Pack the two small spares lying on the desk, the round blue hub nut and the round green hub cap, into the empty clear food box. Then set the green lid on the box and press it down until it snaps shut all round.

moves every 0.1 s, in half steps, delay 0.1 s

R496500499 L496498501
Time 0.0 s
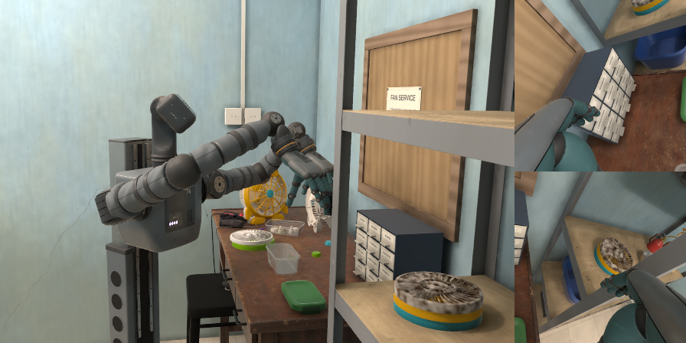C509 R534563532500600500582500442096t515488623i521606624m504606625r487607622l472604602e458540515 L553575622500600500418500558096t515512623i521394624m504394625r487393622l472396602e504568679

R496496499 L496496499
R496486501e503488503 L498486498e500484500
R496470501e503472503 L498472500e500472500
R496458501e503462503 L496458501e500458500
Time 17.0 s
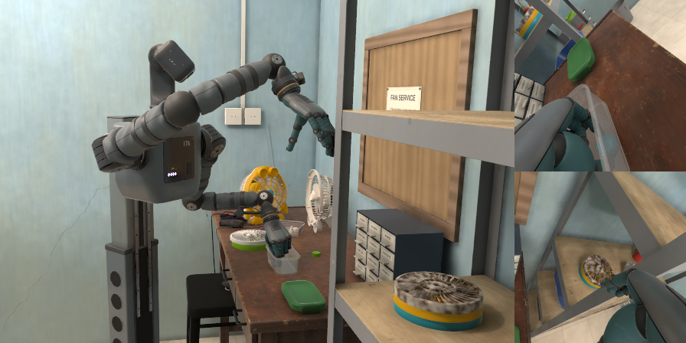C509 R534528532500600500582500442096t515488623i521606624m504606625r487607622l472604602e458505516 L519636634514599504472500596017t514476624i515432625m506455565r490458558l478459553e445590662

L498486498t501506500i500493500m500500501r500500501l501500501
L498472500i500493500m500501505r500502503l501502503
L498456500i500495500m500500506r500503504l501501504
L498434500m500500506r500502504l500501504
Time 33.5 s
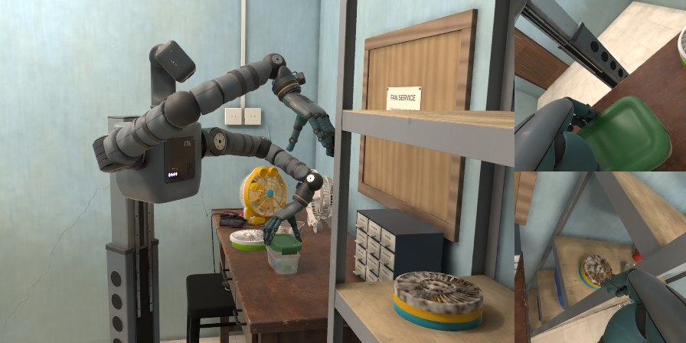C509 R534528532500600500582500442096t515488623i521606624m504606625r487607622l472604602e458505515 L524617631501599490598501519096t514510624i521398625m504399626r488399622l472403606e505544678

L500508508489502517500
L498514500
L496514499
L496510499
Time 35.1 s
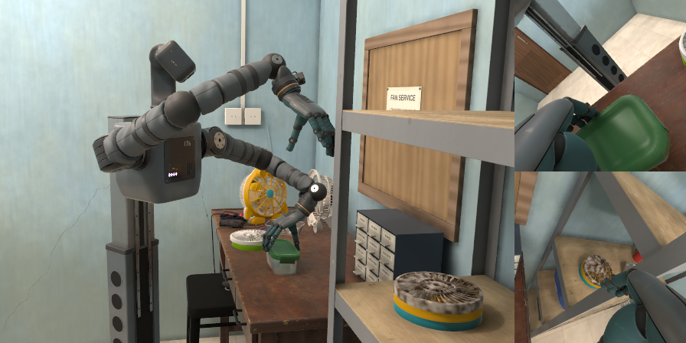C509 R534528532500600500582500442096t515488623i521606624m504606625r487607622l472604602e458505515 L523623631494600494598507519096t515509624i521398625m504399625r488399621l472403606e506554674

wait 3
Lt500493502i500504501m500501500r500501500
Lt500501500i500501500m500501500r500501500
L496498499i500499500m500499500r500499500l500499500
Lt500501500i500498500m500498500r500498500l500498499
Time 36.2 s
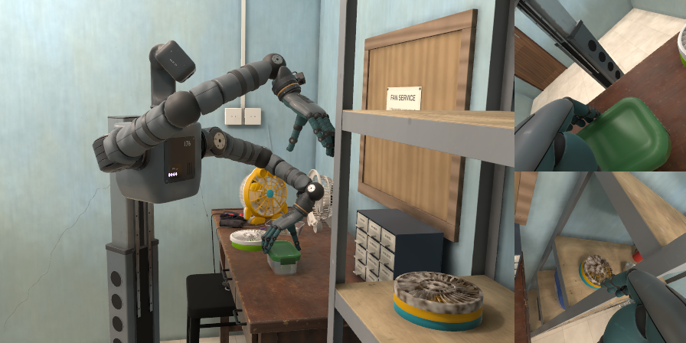C509 R534528532500600500582500442096t515488623i521606624m504606625r487607622l472604602e458505515 L523624631498600496598502519096t515513623i521397625m504396625r487396622l472401605e505552675

L500464498t500502499i500493497l500492496
L498458498504500499500i501498498
L496472501r500499500
L496490501t500499500l499497498
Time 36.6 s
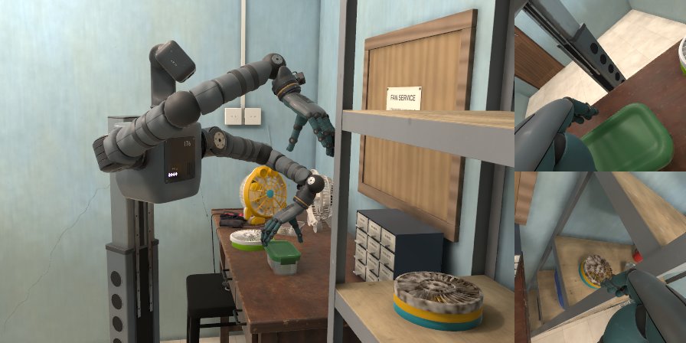C509 R534528532500600500582500442096t515488623i521606624m504606625r487607622l472604602e458505515 L523617631500600499598500519096t515517621i520392623m504390623r487390620l472395601e506549676

hold
Li500496498
hold
Ll500499499
hold
L498500498l500498499
hold
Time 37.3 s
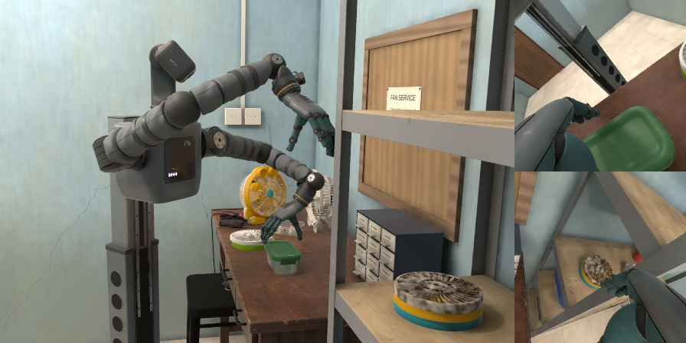C509 R534528532500600500582500442096t515488623i521606624m504606625r487607622l472604602e458505515 L523615631500600500598500519096t515515621i521394624m504390623r487390620l472394601e506548676

hold
hold
L498502500t500496502i500507501m500506502r500506502l500507504
L498504500t500491503i500512501m500511502r500512502l501512507
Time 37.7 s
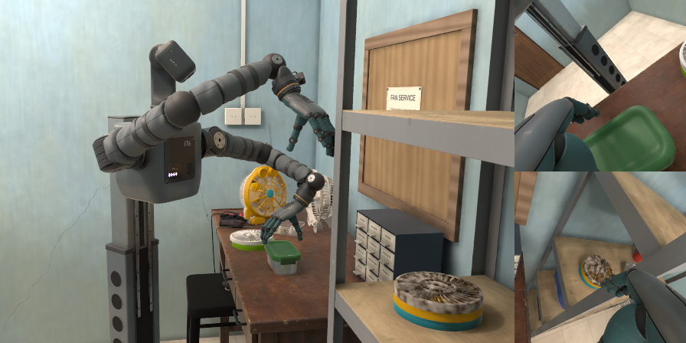C509 R534528532500600500582500442096t515488623i521606624m504606625r487607622l472604602e458505515 L523615630500600500598500519096t515515621i521395624m504390623r487390620l472392600e506549676

L496506501t500490503i500511500m500512501r500512501
L497508503500498498500t500492502i500507499m500511500r500511500l500509504
L498508502i500507499m500512500r500512500l500504502
L498506500t500495500i500505500m500511500r500506500l500504502
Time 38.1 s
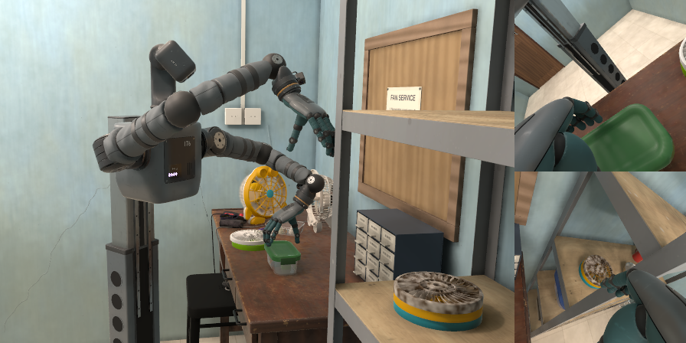C509 R534528532500600500582500442096t515488623i521606624m504606625r487607622l472604602e458505515 L523617631500600500598500520084t515505624i521408625m504404625r487405621l472406608e506549676

L498506500t500490500i500504500m500505500r500505500l500504501
L498506500t500498500m501500500r500503500
L496506501t500494501i500504500m500502500
L496506501t500497500i500501500m500502500
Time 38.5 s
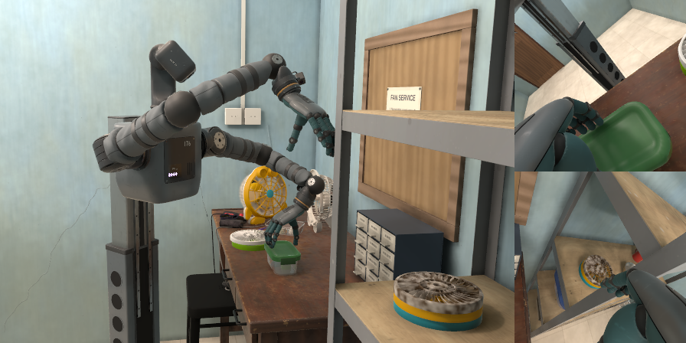C509 R534528532500600500582500442096t515488623i521606624m504606625r487607622l472604602e458505515 L524619631500600500598500520072t515499625i521413625m504411625r488412621l472411609e506550675

L496508499
L496510499
L498510500
L498514500t500494500i500502500m500502500
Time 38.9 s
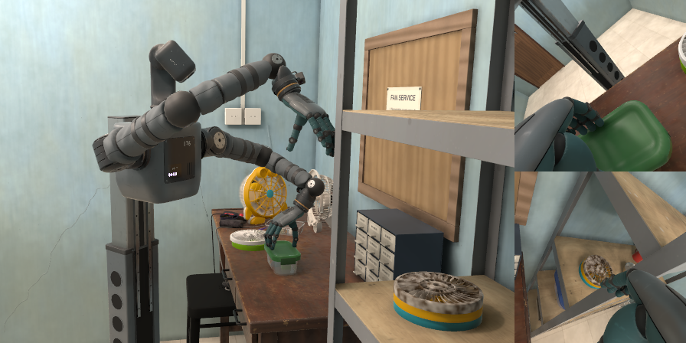C509 R534528532500600500582500442096t515488623i521606624m504606625r487607622l472604602e458505515 L523620631500600500598500520066t515495625i521415625m504414625r488413622l472411609e506551675

L498518500t500488500i500506500m500503500
L498522500t500485500i500507500m500504500
L498524500t500487500i500506500
Lt500488500i500505500m500503500
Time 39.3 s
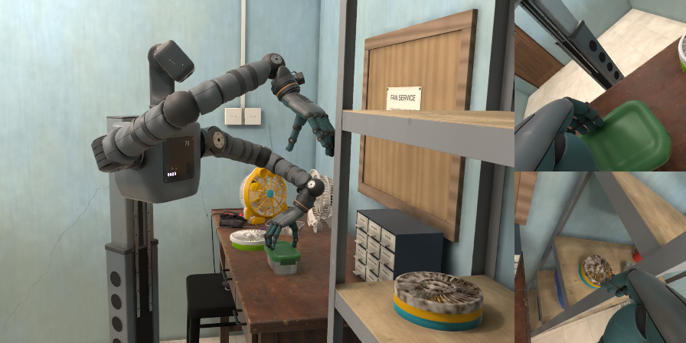C509 R533528532500600500582500442096t515488623i521606624m504606625r487607622l472604602e458505515 L524621631500600500598500520066t515495624i521415625m504414625r488413622l472411609e506552675

Lt500490500
Lt500491500i500504500
L498518500t500492500m500502500
L498512502t500493500i500503500
L498504502t500495501i500502501m500501501
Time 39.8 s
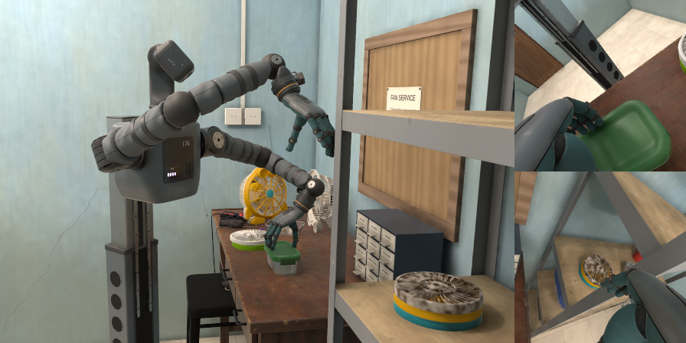C509 R533528532500600500582500442096t515488623i521606624m504606625r487607622l472604602e458505516 L524621631500600500598500520066t516495624i521414625m504414624r488413622l472411609e506552675

L496498501
Lt500498500i500502500
Lt500497500i500502500
Lt500493500i500504500m500501500
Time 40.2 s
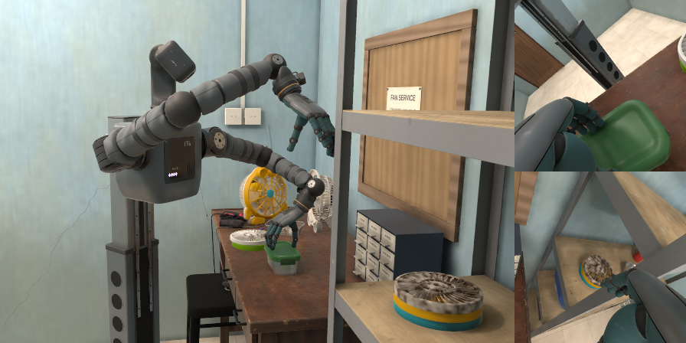C509 R534528532500600500582500442096t515488623i521606624m504606625r487607622l472604602e458505516 L524620631500600500598500520062t515492625i521415625m504415625r488413622l472411609e506551675

Lt500491500i500505500m500502500
L498494500t500494500i500503500m500501500
L496476501t500502500i500497500m500497500r500497500l500497499
L496452501t500514500i500488500m500490500r500492500l500494498
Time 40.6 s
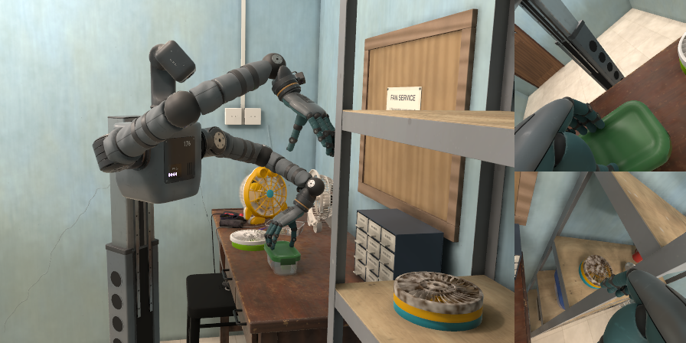C509 R534528532500600500582500442096t515488623i521606624m504606625r487607622l472604602e458505515 L524620631500600500598500520053t516485625i521419625m504416625r488413622l472411609e506551675

L496432499t500519500i500484500m500486500r500489500l500493497
L498422498t500516499i500487500m500488500r500491500l500494498
L498426500
L498434500l500498499
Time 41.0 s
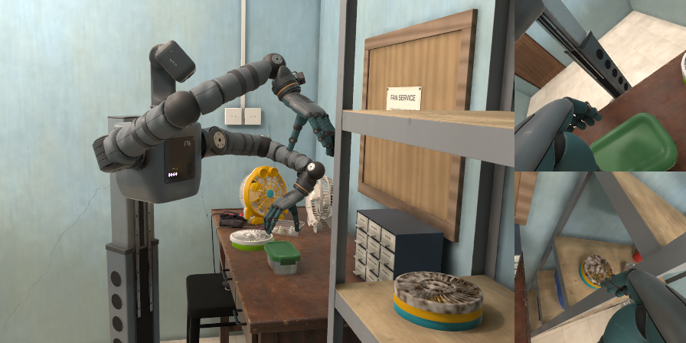C509 R534528532500600500582500442096t515488623i521606624m504606625r487607622l472604602e458505515 L524604631501600500598499520087t515504625i521402626m504402626r487401622l472403606e506543677

L496448501l500498499
L496462501
L496480501
L496494499
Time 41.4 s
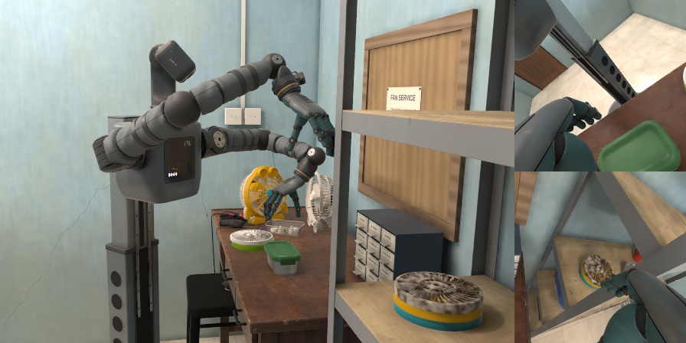C509 R534528532500600500582500442096t515488623i521606624m504606625r487607622l472604602e458505515 L524594631500600500598500520090t515506624i521401626m504401625r487401622l472402606e505537678

hold
hold
hold
hold
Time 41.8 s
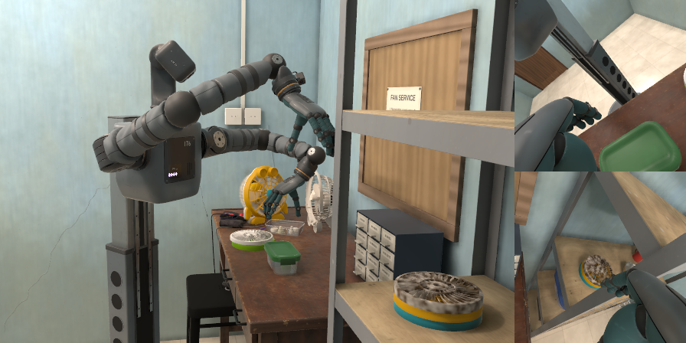C509 R534528532500600500582500442096t515488623i521606624m504606625r487607622l472604602e458505515 L524594631500600500598500520090t515506624i521401626m504401625r487401622l472401605e505537678

hold
hold
hold
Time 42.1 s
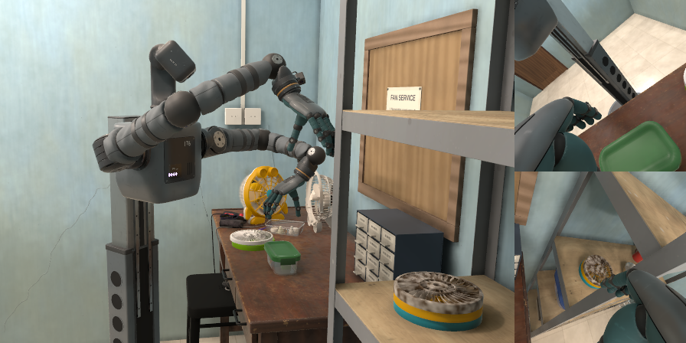C509 R534528532500600500582500442096t515488623i521606624m504606625r487607622l472604602e458505515 L524594631500600500598500520090t515506624i521401626m504401625r487401622l472401605e505537678

L496498501
done
